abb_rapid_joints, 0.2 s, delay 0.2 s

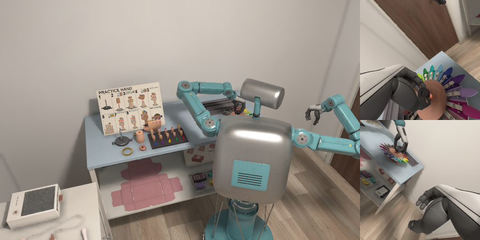R joints -13 81 68 133 105 -86 9, 399 -344 165, -1 0 -100, 86 51 -1, 40, tips 15 20 125, 24 75 125, 7 74 125. L joints 134 45 -108 119 90 -48 27, 520 98 95, 0 1 -100, -64 76 1, 23, tips 16 -26 124, 24 -64 126, 7 -65 125. Torso joints 133. Base. Camera -1191 83 1221, 79 20 -58, 23 -97 -2
T_ROB_R: MoveAbsJ [-12.8,80.9,67.5,132.6,104.6,-85.7,8.9], vmax, fine, tool0;
T_ROB_R: g_MoveTo 39.7;
T_ROB_R: Set_thumb [15.3,19.7,124.8];
T_ROB_R: Set_index [23.7,74.6,125.2];
T_ROB_R: Set_middle [6.8,74.2,124.7];
T_ROB_L: MoveAbsJ [133.6,45.0,-108.4,118.7,90.0,-48.4,26.7], vmax, fine, tool0;
T_ROB_L: g_MoveTo 23.4;
T_ROB_L: Set_thumb [16.2,-26.2,124.5];
T_ROB_L: Set_index [24.4,-63.8,125.6];
T_ROB_L: Set_middle [6.7,-65.4,124.5];
Set_torso [133.4];
Set_base [0.0,0.0,0.0];

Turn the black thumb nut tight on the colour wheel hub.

T_ROB_R: MoveAbsJ [-12.9,80.9,67.4,132.6,104.5,-85.6,8.8], vmax, fine, tool0;
T_ROB_R: Set_thumb [15.4,19.4,124.9];
T_ROB_R: Set_index [23.7,74.3,125.9];
T_ROB_R: Set_middle [6.8,74.2,124.8];
T_ROB_L: MoveAbsJ [114.9,41.4,-88.5,99.0,118.6,-66.0,-39.3], vmax, fine, tool0;
T_ROB_L: g_MoveTo 8.6;
T_ROB_L: Set_thumb [15.8,-36.7,121.7];
T_ROB_L: Set_index [23.4,-57.8,124.2];
T_ROB_L: Set_middle [6.6,-61.6,123.4];
